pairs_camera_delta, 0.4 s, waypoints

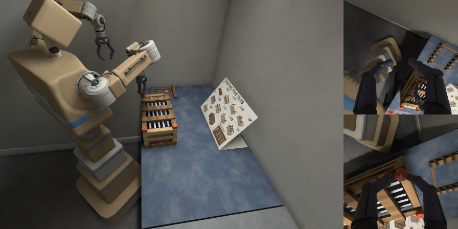R -205 -152 1122, 0 74 67, 27 -65 71, 21, tips 0 -19 146, 0 19 146. L -461 -404 1125, -2 74 67, 84 -36 41, 34, tips 0 26 146, 0 -25 146. Base. Camera 821, 2 -74 -68

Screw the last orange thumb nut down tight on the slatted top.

R: position x=-2 y=-1 z=+0 rotation rx=-0.3 ry=+0.3 rz=+0.1 grip=+2 thumb thumb_x=+0 thumb_y=-2 thumb_z=+0 index index_x=+0 index_y=+2 index_z=+0 | L: position x=+0 y=+0 z=+0 thumb thumb_x=+0 thumb_y=+0 thumb_z=+0 index index_x=+0 index_y=+1 index_z=+0 | base forward=+0 left=+0 turn_left=+0.0
